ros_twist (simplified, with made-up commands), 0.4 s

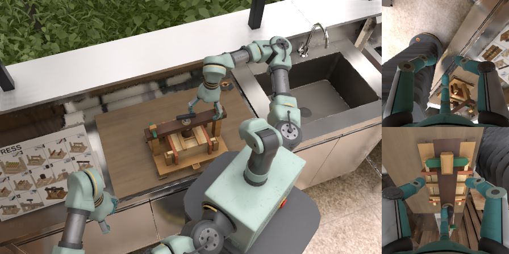R 381 -233 245, 6 9 -99, -48 88 5, 89, tips 0 -52 147, 45 26 146, -48 24 146. L 330 340 305, 0 -1 -100, 86 50 0, 44, tips 0 30 147, 26 -15 147, -26 -15 146. Base. Camera -120 463 1352, 36 -44 -82, -77 -64 0

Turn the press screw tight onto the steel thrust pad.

right_twist: {linear: {x: -0.002, y: 0.098, z: -0.003}, angular: {x: 0.00, y: 0.00, z: 0.00}}
right_gripper: {position: 0.087}
right_thumb: {thumb_x: 0.000, thumb_y: 0.000, thumb_z: 0.000}
right_index: {index_x: 0.000, index_y: 0.000, index_z: 0.000}
right_middle: {middle_x: 0.006, middle_y: 0.004, middle_z: 0.003}
left_twist: {linear: {x: 0.000, y: 0.000, z: 0.000}, angular: {x: 0.00, y: 0.00, z: 0.00}}
left_gripper: {position: 0.044}
left_thumb: {thumb_x: 0.000, thumb_y: 0.000, thumb_z: 0.000}
left_index: {index_x: 0.000, index_y: 0.000, index_z: 0.000}
left_middle: {middle_x: 0.000, middle_y: 0.000, middle_z: 0.000}
cmd_vel: {linear: {x: 0.000, y: 0.000}, angular: {z: 0.000}}
